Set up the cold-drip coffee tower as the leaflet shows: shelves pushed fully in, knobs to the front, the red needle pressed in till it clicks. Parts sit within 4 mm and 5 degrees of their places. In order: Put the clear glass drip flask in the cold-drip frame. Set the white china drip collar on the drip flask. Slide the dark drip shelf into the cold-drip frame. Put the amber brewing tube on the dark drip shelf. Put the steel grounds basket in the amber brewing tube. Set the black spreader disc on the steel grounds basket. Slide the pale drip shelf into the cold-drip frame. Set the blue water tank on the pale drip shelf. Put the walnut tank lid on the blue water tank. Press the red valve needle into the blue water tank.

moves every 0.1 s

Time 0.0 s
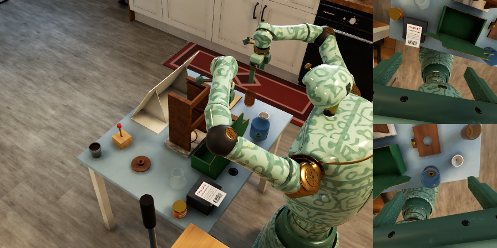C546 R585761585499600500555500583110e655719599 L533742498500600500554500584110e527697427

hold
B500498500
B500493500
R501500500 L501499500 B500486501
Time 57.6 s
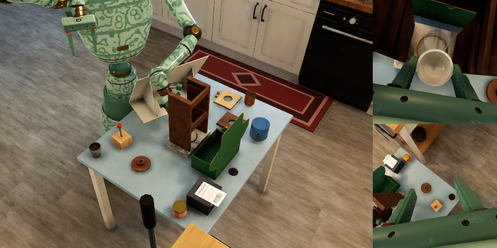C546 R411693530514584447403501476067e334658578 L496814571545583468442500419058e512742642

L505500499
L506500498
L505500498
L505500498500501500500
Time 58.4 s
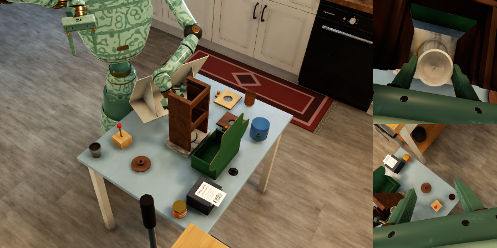C546 R411693530514584447403501476067e334658578 L500814569544584468441501419058e512741642

L505500497
L505500497
L504500497
L504500497
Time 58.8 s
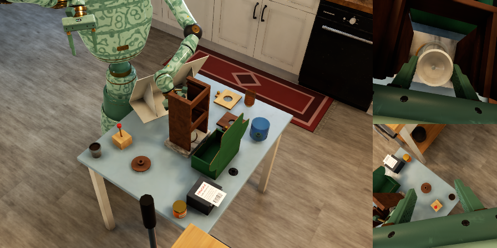C546 R411693530514584447403501476067e334658578 L502815567544584468441501419058e512741642

L504501497
L504500497
L505500497
L505500497
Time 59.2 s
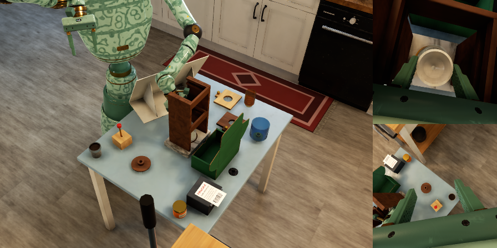C546 R411693530514584447403501476067e334658578 L505815566545584468441501419058e512740641

L504500497
L504500497
L505500497
L504500497
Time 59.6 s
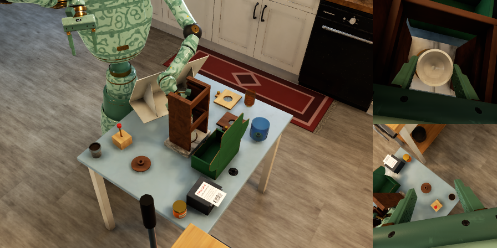C546 R411693530514584447403501476067e334658578 L506816564544584468441501419058e512740640

L504500497
L505501497
L504502498
L502503499
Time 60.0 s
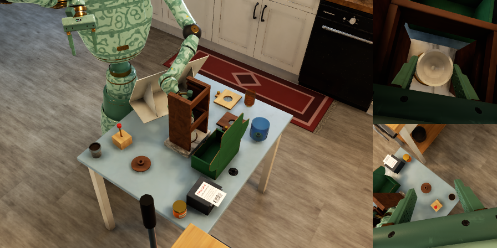C546 R411693530514584447403501476067e334658578 L508816563544584468441500419058e511740640

L501504500
L501505500
L500505500
L500505500
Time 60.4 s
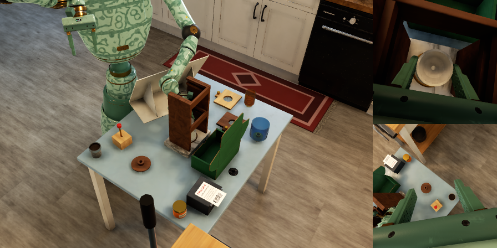C546 R411693530514584447403501476067e334658578 L508819563544584468441501419058e510741640

L499505501
L500505501
L500504500
hold
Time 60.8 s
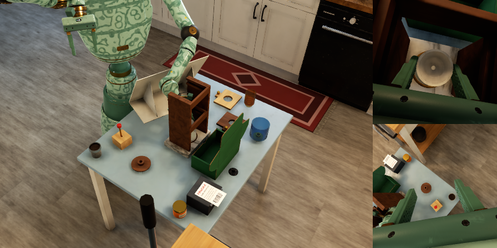C546 R411693530514584447403501476067e334658578 L508821563545584468441500419058e509741639

hold
R500500500
hold
L500500501500500500514
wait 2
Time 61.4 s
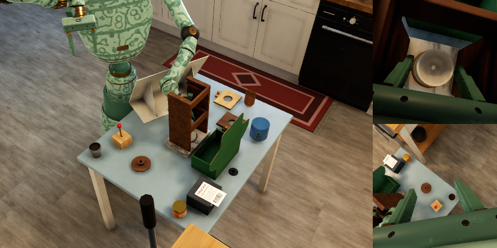C546 R411693530514584447403501476067e334658578 L508821563545584468441500419072e509742639

hold
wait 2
L496493503e505496499
L492486506
L488482509
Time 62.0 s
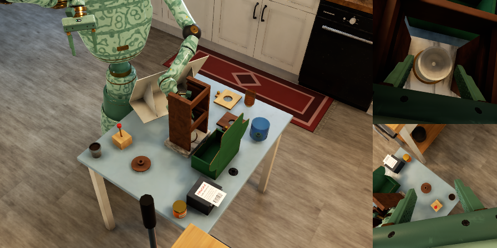C546 R411693530514584447403501476067e335658578 L506817565544584468441500419072e511740640

L483481512
L476482518
L470481522
L471475521e504500504
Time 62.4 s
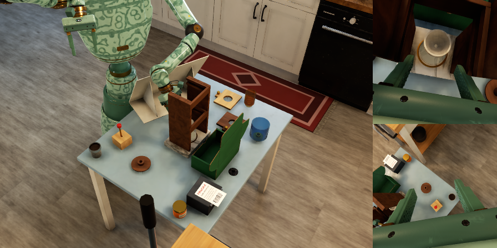C546 R411693530514584447403501476067e335658578 L496809572544584468441500419072e514741643

L477467517e505496501
L487459510e507491498
L495453504e509487496
L499449500e509484494
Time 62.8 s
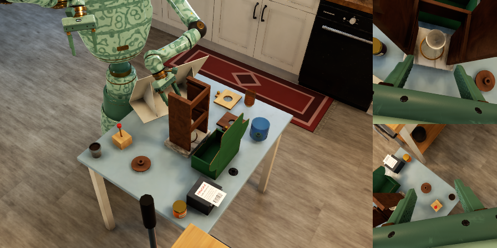C546 R411693530514584447403501476067e334658578 L491791576544584467441500419072e517737643

L501449500e508482493
L500449500
L500449501
L500448501
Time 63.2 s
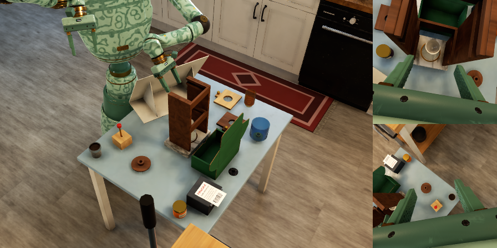C546 R411693530514584447403501476067e335658578 L491770576544584467441500419072e521729640

L501448500501501500500
L501448499501503499500e510458488
L501447499501505499500e512449490
L502445500501506500500e513443495
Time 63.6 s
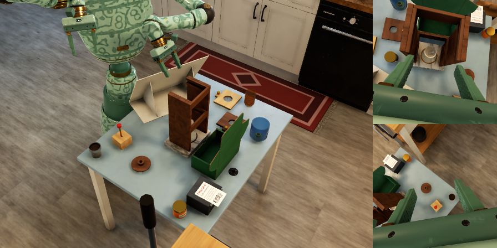C546 R411693530514584447403501476067e335658578 L491748575543583465437500423072e525713636

L502444500501505500500e508446497
L500443500e505443499
L499444501500499500500e499436500
Re500500500 L498446501500495500500e494439501
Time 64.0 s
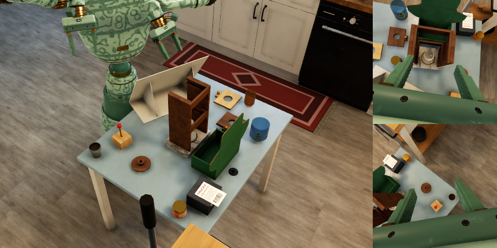C546 R411693530514584447403501476067e335658578 L492725575542583465435500424072e527689635

L498450501500493500500e490444503
L498462502501494500500e490456504
L499474502501496500500e492470504
L499487501
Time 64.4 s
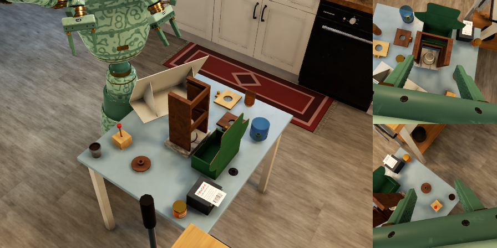C546 R411693530514584447403501476067e335658578 L491710576545584469441501419072e523670637

L500496500
hold
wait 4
L500500501
hold
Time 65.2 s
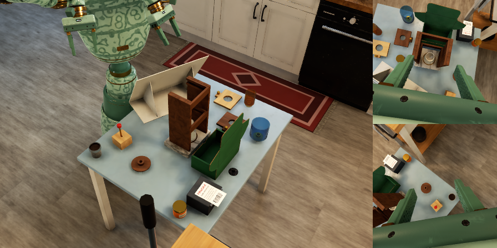C546 R411693530514584447403501476067e335658578 L491710576545584469441501419072e523669637

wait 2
R500501500 L500501501
R500505500e500505500 L500505501e499493504
R500512500e499511499 L500512500e497491506
R500518500e499517498 L500517500e496495505
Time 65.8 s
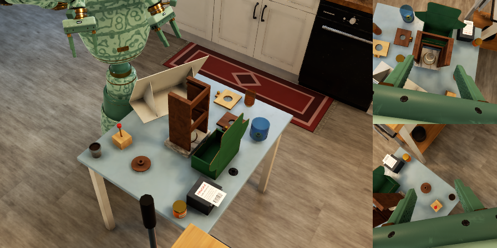C546 R411696530514584447403500476067e334660578 L491713576545584469441501419072e522667638

R500522500e499520497 L500522499e497501504
R500526500e499522497 L500526500e497506502
R500525500e499523496 L500525500e498509501
R500521500e499521497 L500520501e499510501
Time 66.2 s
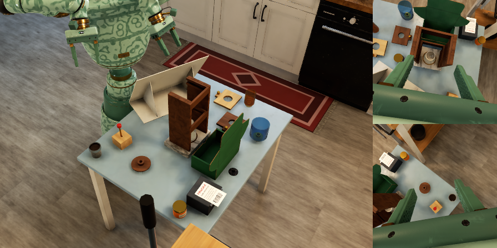C546 R411707530514584447403501476067e334669576 L491723575545584469441501419072e521669639

R500519501e500520497 L500519500e499511500
R500520501e500521497 L500520500e499512500
R500521500e500522496 L500521500e499513500
R500522500e499522496 L500521501e499513499
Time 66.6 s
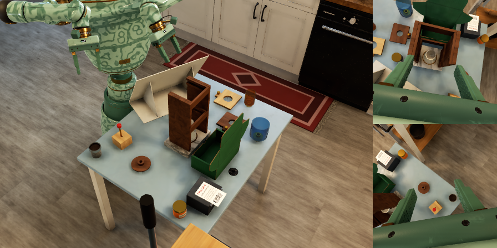C546 R411715530514584447403500476067e334678575 L491732575545584469441501419072e521674639

R500520500e499521496 L500520501e499512499
R500519501e499520496 L499520501e498511499
R500519501e499520496 L499520501e498512499
R500520500e500521496 L500520500e498512499
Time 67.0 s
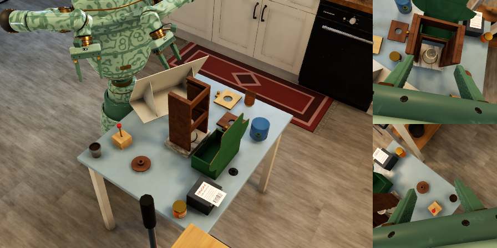C546 R411724530514584447403501476067e333687573 L491741575545584469441501419072e520679638

R500520500e500522496 L500520500e498512499
R499520501e499522495 L500521501e498512500
R499521501e499522495 L500520501e497511500
R499519501e499521495 L500519501e496510501
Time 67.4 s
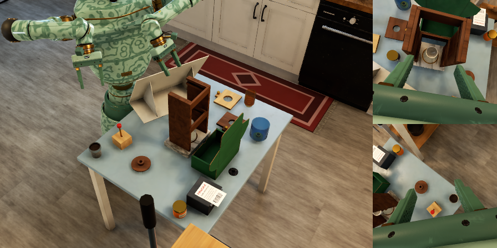C546 R411733530514584447403501476067e333697571 L491750575545584469441501419072e519684638

R500515501e500520496 L499515501e496508502
R500510502e500515497 L499510502e495504504
R499503502 Le494497505
R499499502 L500499502
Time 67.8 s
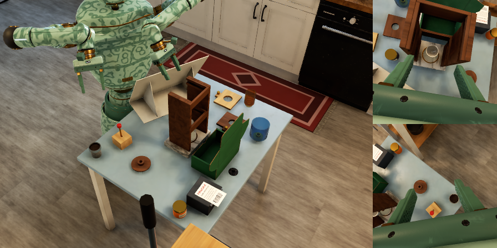C546 R411738530514584447403501476067e333703570 L491755576545584469441501419072e517686640

hold
hold
hold
L508501501501497502472
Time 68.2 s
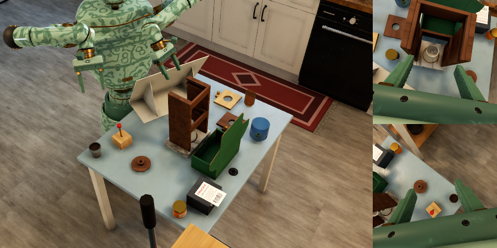C546 R411738530514584447403501476067e333702570 L491754576545584469441501419072e517685640

L516501502502494504500
L528501503504491507500
L536501504505489509500
L540501504505487511500
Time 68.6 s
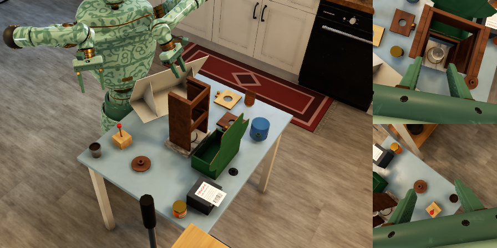C546 R411738530514584447403501476067e333703570 L502755577540589478451500413044e523689644

L541501504505486511500
L541500504505486511500
L540500504504486511500
L540500503503487512500e520521508
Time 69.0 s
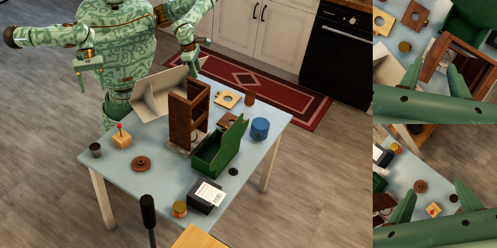C546 R411738530514584447403501476067e333703570 L519755578527596492470500405044e532694649

L540500503503487512500e520524506
L541501503502486512500
L540500502501486512500
L540502502501486512500e511519501
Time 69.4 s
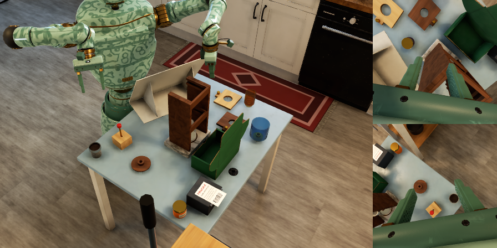C546 R411738530514584447403501476067e333703570 L536755579510600499490500401044e539703651

L539506502501487512500e510520499
L539515501500487511500e510523498
L537523501499487511500e511528497
L530535501499489509500
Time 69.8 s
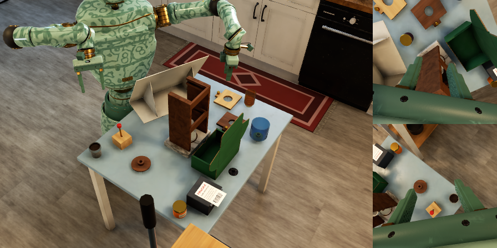C546 R411738530514584447403501476067e333702570 L552761580492600500509501400044e543713650

L522544500499493506500
L511550499499496502500
L504552499
L500553500499500500500
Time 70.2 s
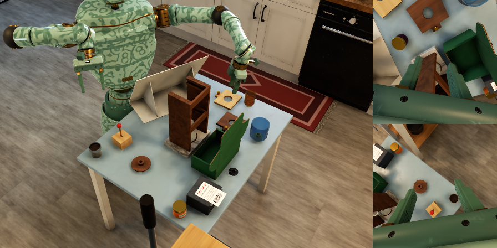C546 R411738530514584447403501476067e333702570 L559782580486599499517501401044e546724650

L499553500
L499554500
L499553499
L499553499
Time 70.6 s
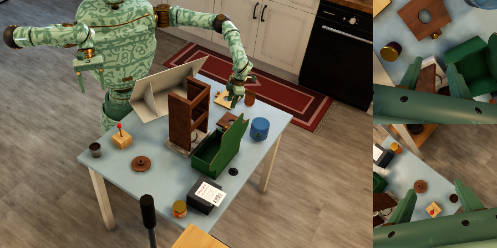C546 R411738530514584447403501476067e333702570 L559804580486599499517501401044e547734648

L499552499e497522492
L499550499e496522491
L498546499e495522491
L499536500e495518493
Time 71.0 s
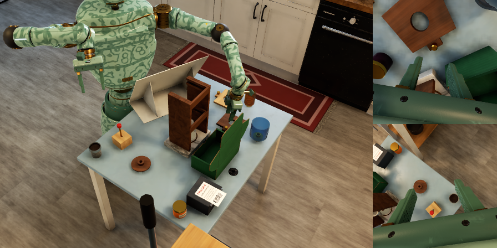C546 R411738530514584447403501476067e333703570 L559826580486599499517501401044e545744644

L499523499
L499511500
hold
hold
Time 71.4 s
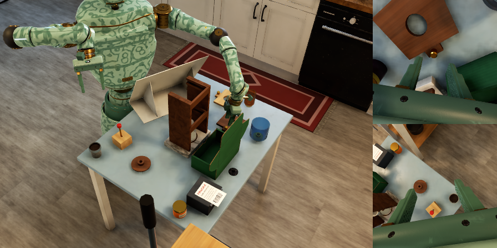C546 R411738530514584447403501476067e333702570 L559832580486599498516500401044e544748643

hold
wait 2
L500499499
hold
hold
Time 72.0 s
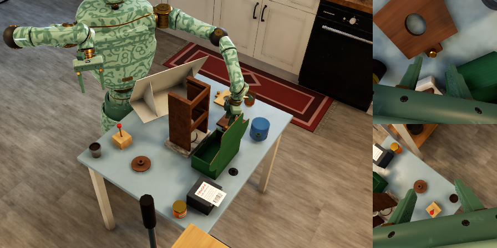C546 R411738530514584447403501476067e333702570 L559832579486599498516500401044e544748643

hold
L498506501
L497512502
L496518502499500500500
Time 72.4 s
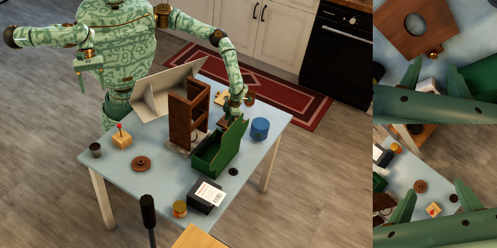C546 R411738530514584447403501476067e333703570 L558835580486599498516500401044e544749642

L496520502
L496520502
L497518501
L497515500
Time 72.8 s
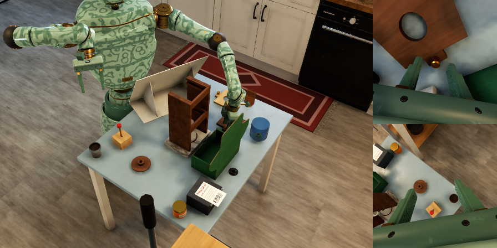C546 R411738530514584447403501476067e333702570 L556844580486599497516500401044e543754641

L497512499
L499507500
hold
hold
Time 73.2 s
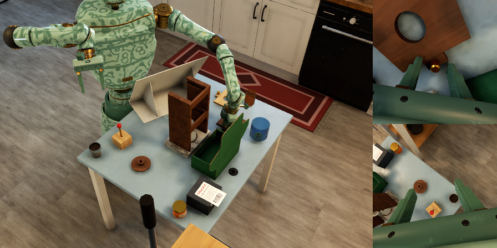C546 R411738530514584447403501476067e333702570 L556846580486599497516500401044e541756640

L500500501500500500460
L500500500500500500460
L500499500500500500474
hold
hold
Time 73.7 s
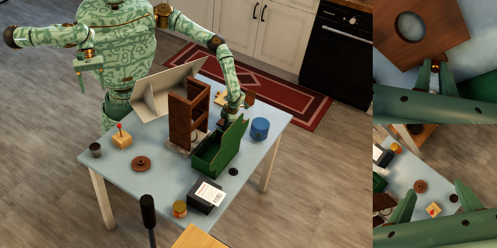C546 R411738530514584447403501476067e333703570 L556846580486599497516500401015e541756640

hold
L500491500
L500482501
L499472502500501500500
